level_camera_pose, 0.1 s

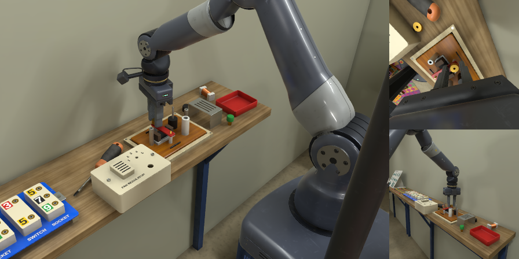R -81 653 979, -1 100 0, -51 -1 86, 28. Base. Camera 720, 2 57 82, 100 -4 0
R480663495499600500449499586028 B500500500

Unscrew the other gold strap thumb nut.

R480663495499600500499500600028
